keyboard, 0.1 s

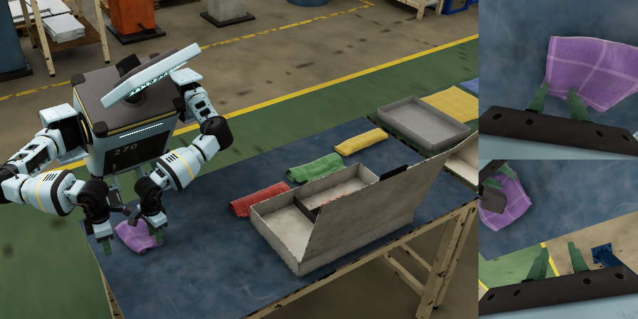R -414 1125 1049, 0 100 0, 41 0 -91, 38. L -301 1255 1215, 0 100 0, -65 0 76, 38. Base. Camera 1272, -1 61 80, 100 1 0

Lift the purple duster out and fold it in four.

L> i1 j1 x1
